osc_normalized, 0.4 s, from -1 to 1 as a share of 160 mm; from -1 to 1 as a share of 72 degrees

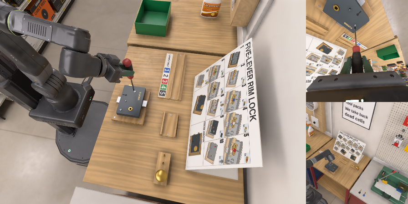R 483 12 1115, 45 54 -72, -78 63 -1, 32. Base. Camera 681 -397 1672, -12 46 -88, 98 18 -4

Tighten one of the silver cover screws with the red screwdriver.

[0.002, 0.010, -0.005, 0.000, 0.000, 0.000, 1.00, 0.000, 0.000, 0.000]
